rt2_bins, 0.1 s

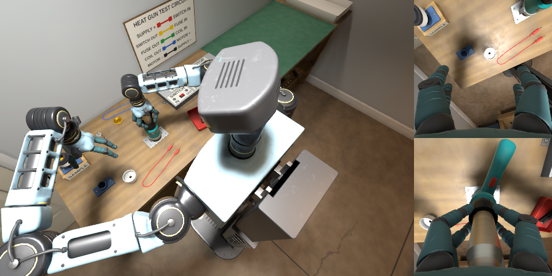R 520 47 154, 0 -1 -100, -3 -100 1, 28, tips 19 -22 130, 19 23 130, -19 24 130, -19 -23 131. L 444 296 272, 0 0 -100, -47 -88 0, 112, tips 18 66 131, 19 -66 131, -19 -67 131, -19 66 131. Base. Camera -34 214 887, 35 -35 -87, -72 -70 -1

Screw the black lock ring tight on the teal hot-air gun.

0 128 128 128 128 129 124 224 128 128 128 128 128 128 128 128 128 128 128 128 128 128 128 128 128 128 1 128 128 128 128 128 128 128 128 128 128 128 128 128 128 128
